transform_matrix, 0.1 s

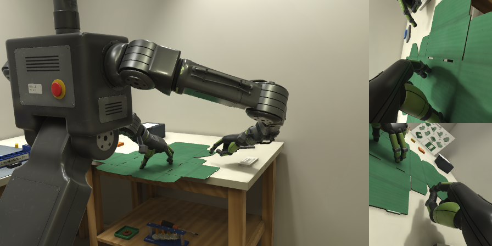R 489 -260 822, 11 36 -93, 31 87 38, 0, tips 33 78 94, 29 109 122, 5 41 64, -10 38 59, -22 38 55. L 367 -28 816, 33 35 -88, -78 62 -5, 96, tips 15 9 124, 24 -103 124, 6 -101 126, -10 -40 66, -21 -39 60. Base. Camera -601 -675 1184, 87 47 -18, 47 -88 -3
right matrix: -0.943 0.313 0.115 0.489 0.333 0.872 0.359 -0.260 0.012 0.377 -0.926 0.822; gripper: 0.000; thumb: 0.033 0.078 0.094; index: 0.029 0.109 0.122; middle: 0.005 0.041 0.064; ring: -0.010 0.038 0.059; little: -0.022 0.038 0.055
left matrix: -0.528 -0.782 0.331 0.367 -0.703 0.621 0.346 -0.028 -0.476 -0.050 -0.878 0.816; gripper: 0.096; thumb: 0.015 0.009 0.124; index: 0.024 -0.103 0.124; middle: 0.006 -0.101 0.126; ring: -0.010 -0.040 0.066; little: -0.021 -0.039 0.060
base: 0.000 0.000 0.000

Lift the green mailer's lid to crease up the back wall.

right matrix: -0.959 0.255 0.121 0.520 0.282 0.857 0.431 -0.264 0.007 0.447 -0.894 0.813; thumb: 0.032 0.078 0.094; ring: -0.009 0.038 0.059; little: -0.022 0.037 0.055
left matrix: -0.508 -0.782 0.360 0.365 -0.709 0.618 0.341 -0.028 -0.489 -0.082 -0.868 0.811; gripper: 0.095; thumb: 0.026 0.008 0.125; index: 0.026 -0.103 0.124
